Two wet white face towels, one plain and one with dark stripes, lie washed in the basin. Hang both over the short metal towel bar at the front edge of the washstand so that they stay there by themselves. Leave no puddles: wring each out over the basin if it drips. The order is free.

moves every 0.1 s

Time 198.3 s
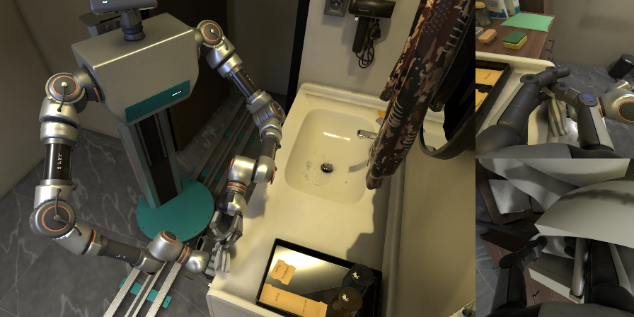C548 R486773358583549473546413485025t500479645i523522647m500522647r477522647e370696368 L485720364473535410404500529000t500496639i523513640m500485652r477493642e528713494

Ri500497500m500497500
Rm500497500r500498500
Ri500499500
R501499499r500499500
Rm500499499
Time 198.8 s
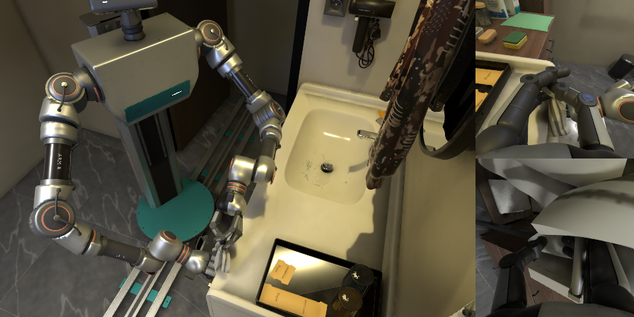C548 R486772358583549473546413485022t500479645i523519647m500518647r477519647e370696368 L485720364473535410404500529000t500496639i523513640m500485652r477493642e528713494

Rm500500499
hold
R500499500m500501500
Rm500501500r500500499
hold
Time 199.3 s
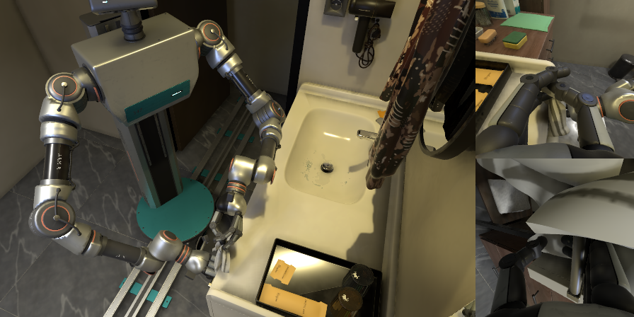C548 R486772358583549473546413485021t500479645i523519647m500518646r477519647e370696368 L485720364473535410404500529000t500496639i523513640m500485652r477493642e528713494

Rm500502501
R501499500
hold
Rr500500501
Rm500501500
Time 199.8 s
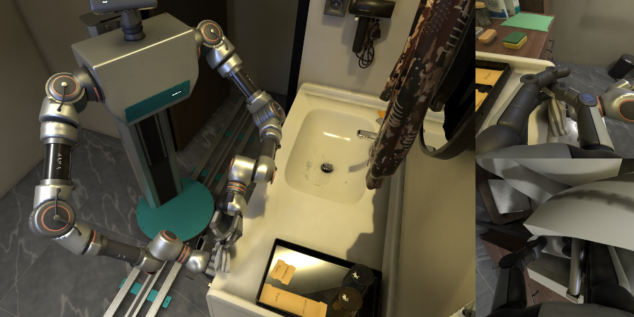C548 R486772358583549473546413485023t500479645i523519647m500519647r477519646e370696368 L485720364473535410404500529000t500496639i523513640m500485652r477493642e528713494

R500499500
hold
Rr500501500
R501499500
hold
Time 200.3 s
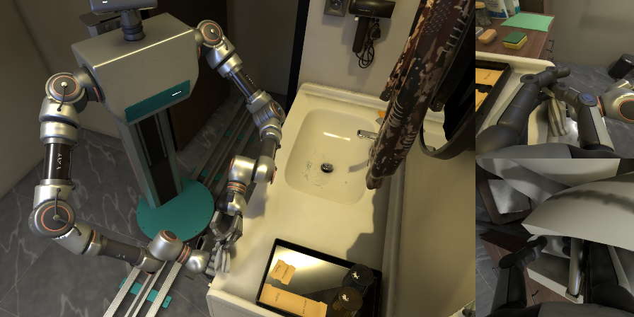C548 R486771358583549473546413485023t500479645i523519647m500520647r477519647e370696368 L485720364473535410404500529000t500496639i523513640m500485652r477493642e528713494

hold
R500499500
hold
hold
R501499499
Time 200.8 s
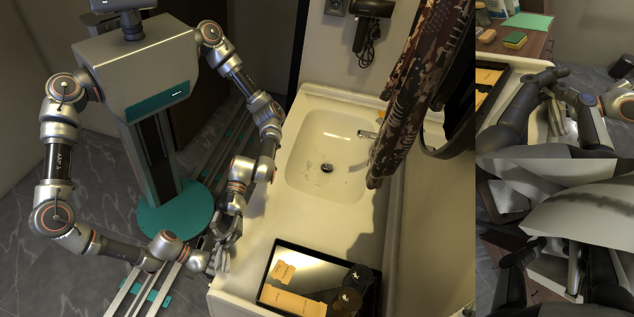C548 R487771358583549473546413485023t500479645i523519647m500520647r477519647e370695368 L485720364473535410404500529000t500496639i523513640m500485652r477493642e528713494

Rm500500499
hold
hold
hold
Rm500501501
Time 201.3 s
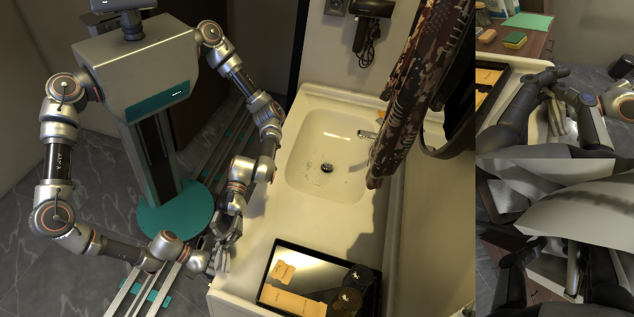C548 R487771358583549473546413485022t500479645i523519647m500519646r477519647e370695368 L485720364473535410404500529000t500496639i523513640m500485652r477493642e528713494

hold
Rr500500499
hold
hold
hold
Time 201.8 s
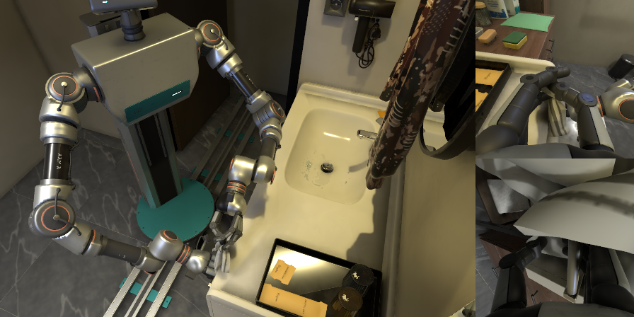C548 R487771358583548473546413485023t500479645i523519647m500519647r477519646e370695368 L485720364473535410404500529000t500496639i523513640m500485652r477493642e528713494

Rr500500501
Ri500501500m500501500r500501501
Rt500494500i500506500m500507500r500507501
R499500500t500488500i500512500m500515500r500515500
Rt500484500i500516500m500522499r500522499
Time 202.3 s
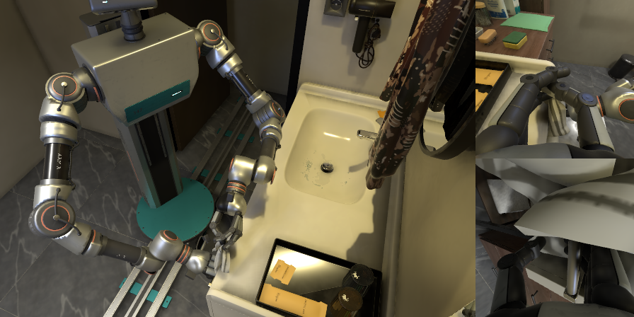C548 R487771358583549473546413485032t500475645i523524647m500525647r477525647e370695368 L485720364473535410404500529000t500496639i523513640m500485652r477493642e528713494

R499500501t500481500i500520499m500527498r500527498
Rt500480500i500525499m500530497r500529497
R499498500t500480499i500529497m500532495r500532495
R499497500t500480500i500531496m500533494r500533494
R498495501t500483500i500526495m500530493r500530493
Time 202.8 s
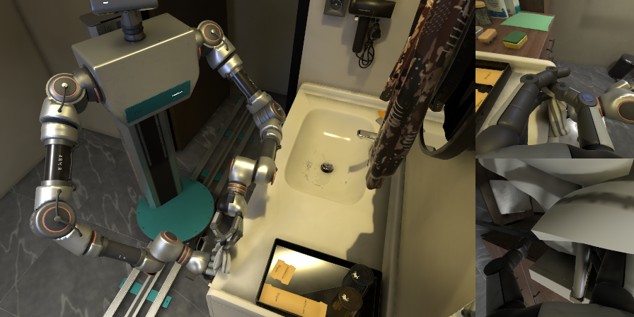C548 R487773358583549474547413484094t500448645i523559646m500560645r477560645e370697368 L485721363473535410404500529000t500496639i523513640m500485652r477493642e528713494

Rt500489500i500519496r500523494
R498492501i500510497r500515495
Ri500504498m500508496r500509496
R498492500i500499500m500504498r500504498
R498492500i500497501m500501499r500501498
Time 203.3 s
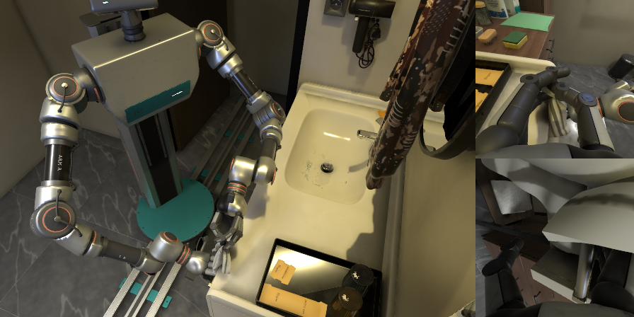C548 R486774358583549474547413484118t500438645i523573643m500574643r477573644e370697369 L485721363473535410404500529000t500496639i523513640m500485652r477493642e528713494

R498492501i500496501m500499500r500499499
R498493501i500495501m500498500r500499499
R497494501i500495501m500498500r500500499
R497495501i500495501m500498500r500501499
Rm500499500r500501499
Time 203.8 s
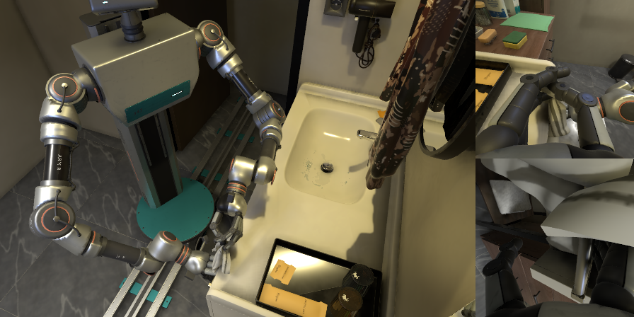C548 R486773358583549474546413485110t500437645i523563646m500565646r477563646e369697369 L485721363473535410404500529000t500496639i523513640m500485652r477493642e528713494

R498497501i500498500m500499499
R497497501i500499500m500500499r500503498
R497498501i500499500
Rm500502499
R498498501
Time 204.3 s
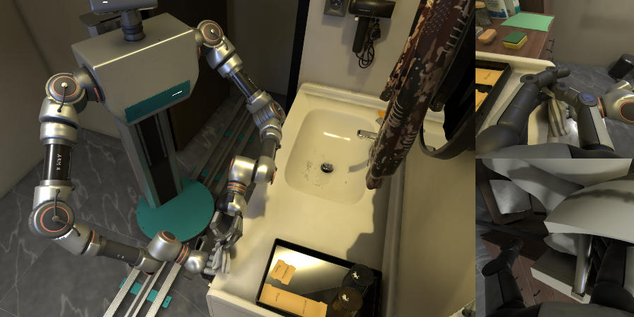C548 R485773358583548473546413485106t500437645i523560647m500561646r477560646e368697369 L485721363473535410404500529000t500496639i523513640m500485652r477493642e528713494

R498499501i500501500r500505499
R498499501r500506499
R498499501
R492498503500499502500t500495500i500507500m500509500r500510499
R484497507501499503500t500489500i500512500m500515500r500517498
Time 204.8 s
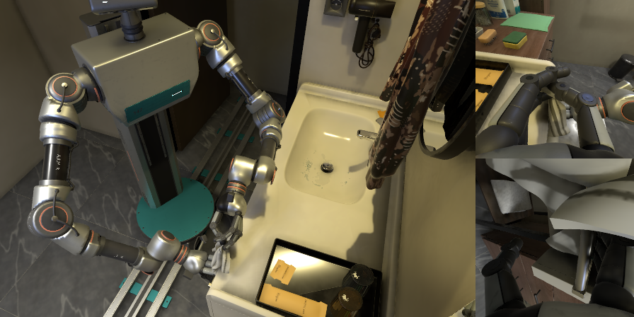C548 R484773359583549473546413485106t500437645i523561647m500561646r477563646e367696368 L485721364473535410404500529000t500496639i523513640m500485652r477493642e528713494

R478497509501500504500t500488500i500514500m500517499r500515499e489484492 L499496501
R476498509501500505500i500514498m500513498r500514497 L499490501
R477498509502500505500i500505499 L500486500
R477497509502500505500i500499500m500502499r500504498 L501485499
R475498510501500506500i500496501m500496501r500499500 L500485500
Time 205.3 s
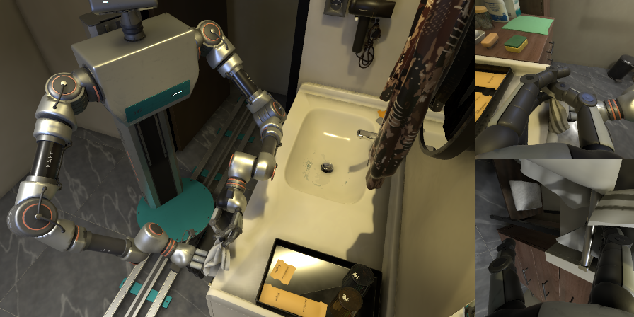C548 R472772363579556475553417483126t500425645i523578646m500581644r477582644e360688365 L485716364473534410404500529000t500496639i523513640m500485652r477493642e529711493

R474499511502500506500m500494502r500498501 L500486500
R470501512502500504500i500499500m500495501r500494502e483488498 L500489500t500493496i500497501m500527488r500497501
R466502513500500501500m500497501r500494502 L500495500t500498500i500494503m500524490r500494503
R463502515499500497500r500495502 Lt500500501i500493504m500523491r500493503
R460503516498500494500e461507513 Lr500495502
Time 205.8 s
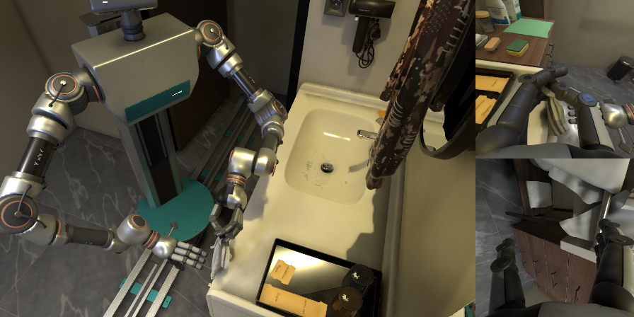C548 R454772371576560476557420482126t500424645i523574647m500574647r477575646e347685366 L485711364473535410404500529000t500497639i523508642m500484652r477489644e529710492

R469503512498500495500 Li500498501
R487501506r500499500
R498501501500499499500
hold
hold
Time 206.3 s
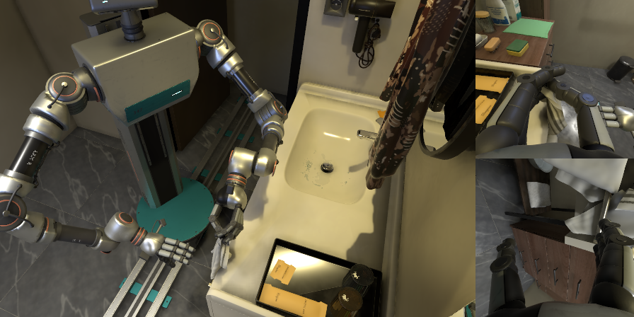C548 R446773374579556475553417483126t500425645i523574647m500574647r477574647e339686369 L485711364473534410404500529000t500497639i523507643m500485652r477486644e529710492

R500499500
hold
hold
hold
hold
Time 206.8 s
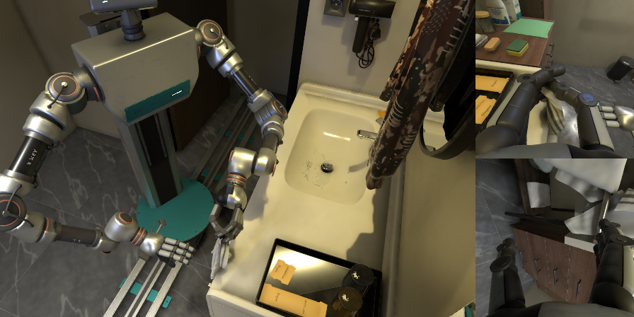C548 R446772374579556475553417483126t500425645i523574647m500574647r477574646e339686369 L485711364473534410404500529000t500497639i523507643m500485652r477486644e529710492

hold
hold
hold
hold
hold
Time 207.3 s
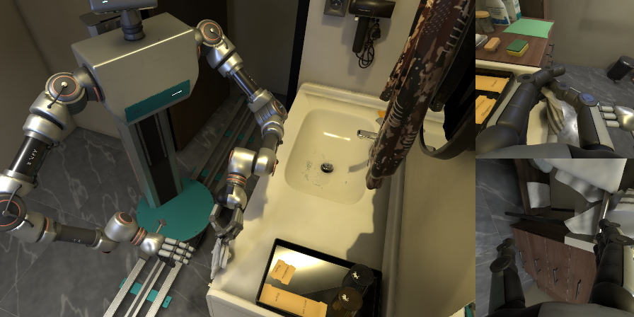C548 R446772374579556475553417483126t500425645i523574647m500574647r477574646e339686369 L485711364473534410404500529000t500497639i523507643m500485652r477486644e529710492

hold
hold
hold
hold
hold
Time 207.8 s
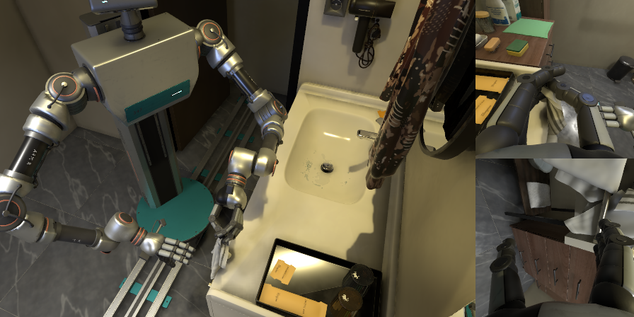C548 R446772374579556475553417483126t500425645i523574647m500574647r477574646e339686369 L485711364473534410404500529000t500497639i523507643m500485652r477486644e529710492

hold
hold
hold
R489486489501497505500 L497503500
R479471478501493510500 L494507500
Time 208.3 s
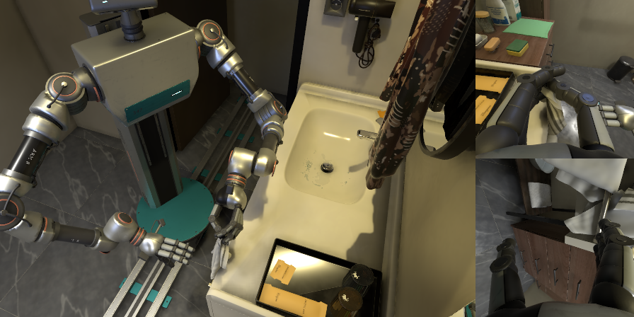C548 R444770372578558477556419484126t500425645i523574647m500574647r477574646e337682368 L485712364473535410404500529000t500497639i523507643m500485652r477486644e529710492

R477467473503492509500 L492509501
R480470473505492507500 L493508501
R484475471508491504500 L496505500
R487479469510491501500 Lt500497499i500501500m500524490r500501500
R487482468512492499500 Lt500495498i500502499m500526489r500503500
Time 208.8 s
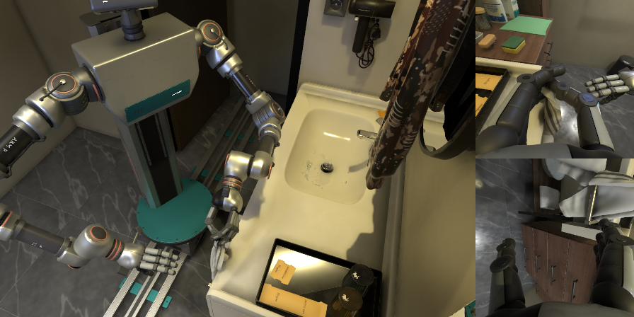C548 R434756359573568493567427486126t500425645i523574646m500574647r477574646e322671372 L482715364473534410404500529000t500497639i523507643m500485652r477486644e527712492

R490484468513493497500 Lt500493496i500504498m500527488r500504499
R493486470514495496500 Lt500490494i500504497m500529487r500505498
R495489474515497497500 Lt500488493i500505497m500530486r500505498
R496491477515499498500 Lt500487492r500505498
R496493479515501498500
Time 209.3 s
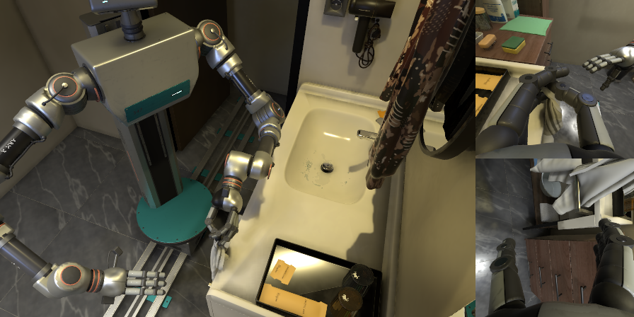C548 R430748343576561520565429471126t500425645i523574646m500574647r477574646e323675372 L482715364473535410404500529000t500496639i523512640m500485652r477491643e527712492

R496494481516502498500
R497495483516503499500 Lr500502499
R497496484516504500500
R497497484516505501500
R497497484516505501500
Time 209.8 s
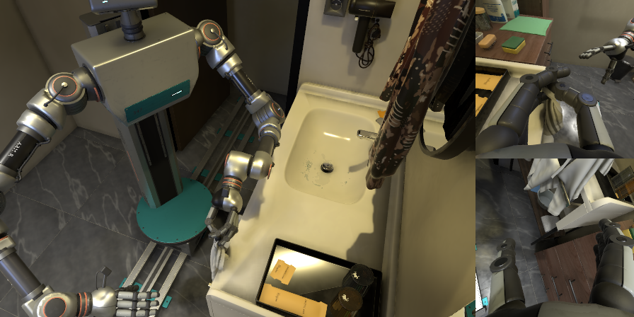C548 R428745333579552533561441447126t500425645i523574646m500574647r477574646e330678370 L482715364473535410404500529000t500496639i523513640m500484652r477492643e527712492

R498497486514504500500
R499498492508502500500
R500499497503501500500
R500500500
hold
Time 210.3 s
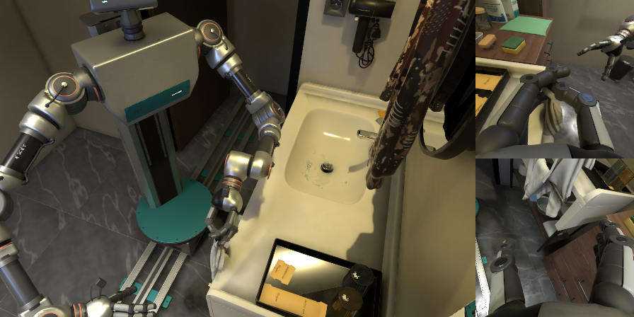C548 R427744329580547537559450436126t500425645i523574646m500574647r477574646e335680368 L482715364473534410404500529000t500496639i523513640m500484652r477492643e527712492

hold
hold
hold
hold
hold
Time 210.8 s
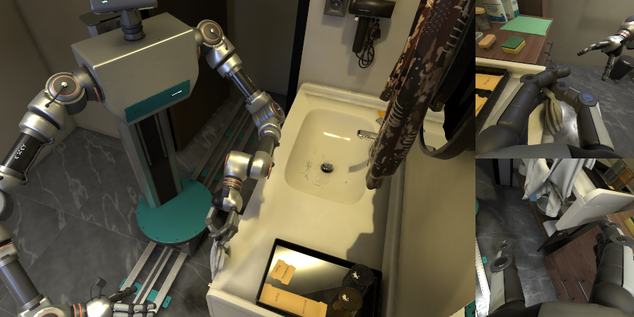C548 R427744329580547537559450437126t500425645i523574646m500574647r477574646e334680368 L482715364473534410404500529000t500496639i523513640m500484652r477492643e527712492

L482505507499503496500
L463511513497506493500
L457514514497507492500
L459517514497507491500
L463521513497508490500
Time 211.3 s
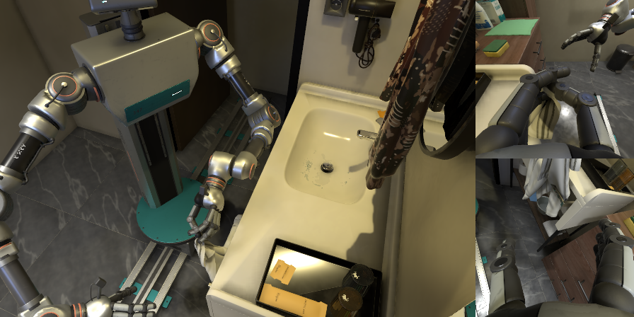C548 R427744329580547537559450437126t500425645i523574646m500574647r477574646e334680368 L465721370469534411408513537000t500496639i523513640m500484652r477492643e523717493

L465526513498508491500
L468530513498508491500
L471534512497508490500
L477538509497508490500
L481540508497507490500
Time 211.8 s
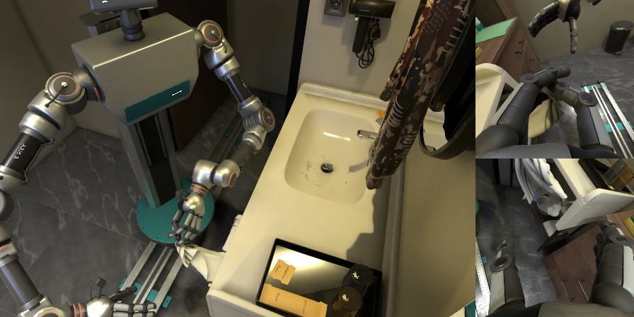C548 R427744329580547537559450437126t500425645i523574646m500574647r477574646e334680368 L449736376463536414418530548000t500496639i523513640m500484652r477493642e518721494

L486543506497506490500
L490544504497505490500
L495545502497504490500t500490494i500499501m500530486r500499500e488509502
L499545501497503491500t500488492i500499500m500531485r500501500e483514505
L504544499496502491500i500500499e482514506
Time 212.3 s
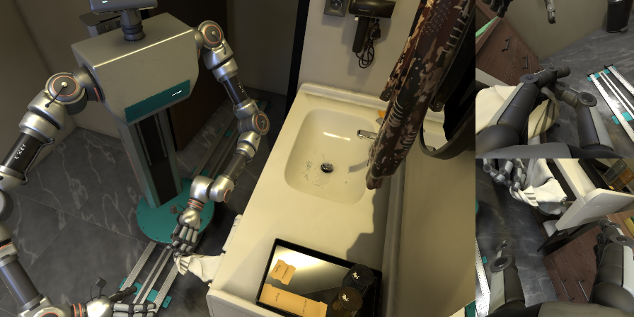C548 R427744329580547537559450437126t500425645i523574646m500574647r477574646e334680368 L443763378462538416431549553000t500496639i523513640m500484652r477492642e512726495

L509541497496500491500i500501500e482512504
L512537496497499492500t500490494i500499501m500530487r500499500e485508501
L514533495497498492500t500488493i500500501m500531486r500501500e487505498
L515530494497497492500t500490494i500499500m500530486r500499500
L515526495498497493500t500489493r500501500
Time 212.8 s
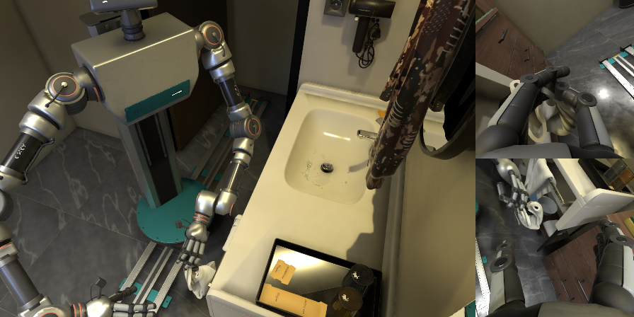C548 R427744329580547537559450437126t500425645i523574646m500574647r477574646e334680368 L449781376468537413439562549000t500496639i523512640m500484652r477493642e504729494

L509515497t500488492i500501499m500531485
hold
hold
hold
hold
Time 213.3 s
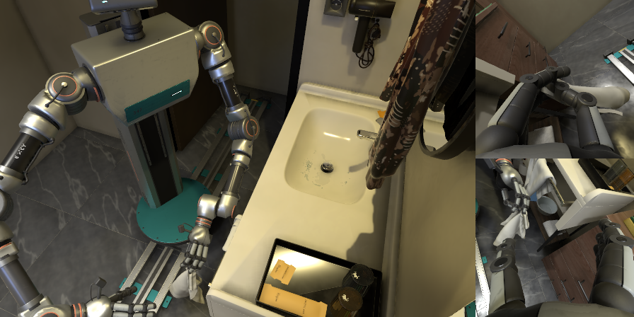C548 R427744329580547537559450437126t500425645i523574646m500574647r477574646e334680368 L452787374472538412441565547000t500496639i523513640m500484652r477493642e503729494

hold
hold
hold
hold
hold
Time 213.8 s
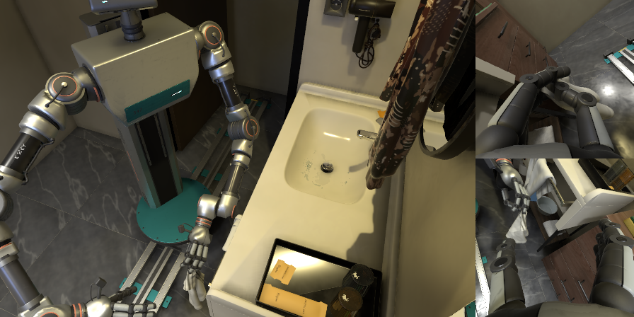C548 R427744329580547537559450437126t500425645i523574646m500574647r477574646e334680368 L452787374472538412440565547000t500496639i523513640m500484652r477493643e503729494

hold
hold
hold
hold
hold
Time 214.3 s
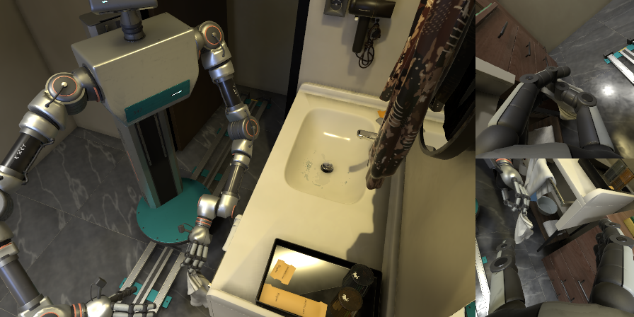C548 R427744329580547537559450437126t500425645i523574646m500574647r477574646e334680368 L452787374472538412440565547000t500496639i523513640m500484652r477493643e503729494

hold
hold
hold
hold
hold
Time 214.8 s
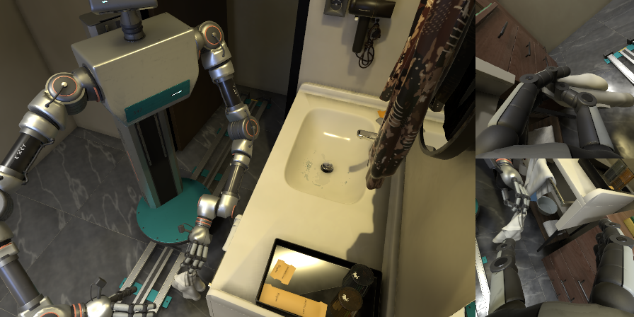C548 R427744329580547537559450437126t500425645i523574646m500574647r477574646e334680368 L452787374472538412440565547000t500496639i523513640m500484652r477493643e503729494

hold
hold
hold
hold
hold
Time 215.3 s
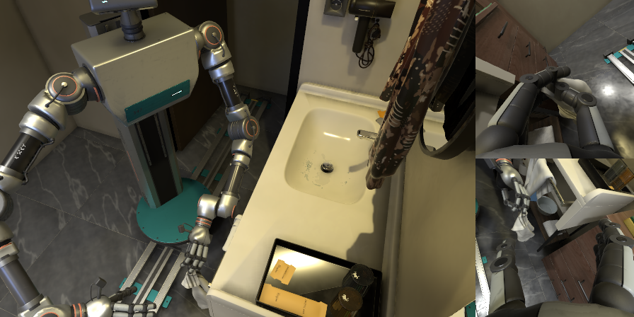C548 R427744329580547537559450437126t500425645i523574646m500574647r477574646e334680368 L452787374472538412440565547000t500496639i523513640m500484652r477493643e503729494

hold
hold
hold
hold
hold
